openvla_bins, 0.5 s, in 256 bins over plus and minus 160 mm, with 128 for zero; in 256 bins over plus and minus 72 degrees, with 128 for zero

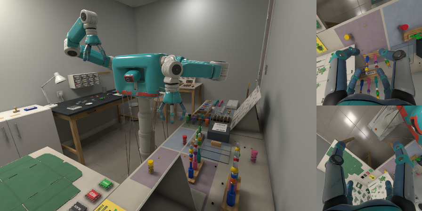R -366 -274 874, 5 95 30, 85 12 -52, 126, tips 0 -73 123, 72 0 123, 0 72 123, -72 0 123. L 63 57 667, 3 96 29, 10 -29 95, 60, tips 0 37 123, 37 0 123, 0 -36 123, -37 0 123. Base. Camera 496, -5 -95 -29

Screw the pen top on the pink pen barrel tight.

done
